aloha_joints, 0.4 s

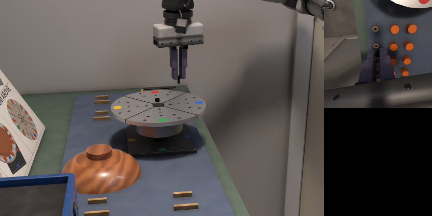R joints 85 97 -78 118 -79 98 -76, 621 -181 111, 0 0 -100, 94 34 0, 8. Torso joints 570. Camera 589 959 446, 6 -94 -35, -100 -6 -3
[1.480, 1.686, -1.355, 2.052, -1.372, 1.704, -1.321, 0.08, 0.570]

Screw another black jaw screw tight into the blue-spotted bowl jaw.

[1.367, 1.727, -1.293, 2.086, -1.295, 1.721, -1.825, 0.00, 0.571]
